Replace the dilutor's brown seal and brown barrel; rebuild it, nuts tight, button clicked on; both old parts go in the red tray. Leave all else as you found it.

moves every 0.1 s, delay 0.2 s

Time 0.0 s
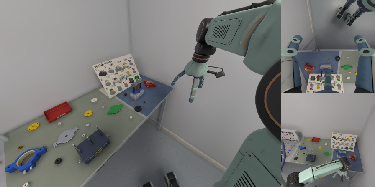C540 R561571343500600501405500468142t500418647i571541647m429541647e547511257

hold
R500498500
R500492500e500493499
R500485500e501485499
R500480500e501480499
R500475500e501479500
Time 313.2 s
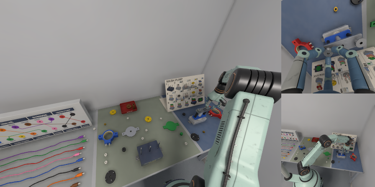C540 R633634370500600499427501568021t500482647i517508647m483510646e585541305

R499500501500552500500t500519490i477490486m521487486
R500500501500552499500m521486487
R500499501500551499500i476492487m520485487
R500499501500550499500i476493487m519485487
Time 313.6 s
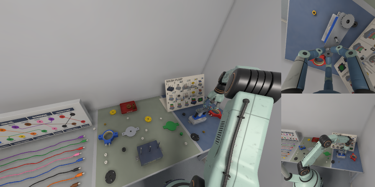C540 R633634370500600499485501599018t500484646i516506646m486510646e585541305

R500499501500552500500
R500499501501550500500
R500499501501541499500
R501499500500531499500i476494487m519484487
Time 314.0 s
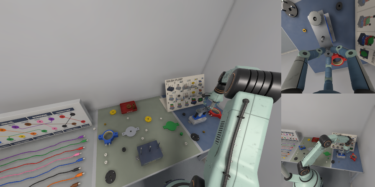C540 R632634370500600499565501576018t500484646i516506646m485510646e585541305

R501499500500528500500
R501499500500527500500i475495487
R501499500500526499500
R501499500500526499500
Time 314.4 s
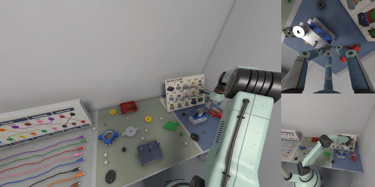C540 R632634370500600500589500545018t500484646i516506646m485510646e585541305

R501499500500526500500
R501499500500527500500i475496486
R501499500500527499500
R501499499500526499500
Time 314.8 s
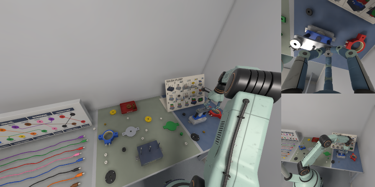C540 R632634370500600499600500508018t500484646i516506646m485510646e585541305

R501499499500519500500i474497487m518483487
R501499499500512500500
R501499499500510500500i473498486m518481486
R501499499500509499500
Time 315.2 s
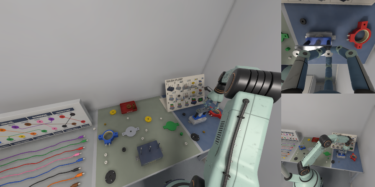C540 R632634370500600499597500474018t500484646i516506646m486511646e585541305

R500500500500499500500
hold
Rt501516492i473498486m518480487
hold
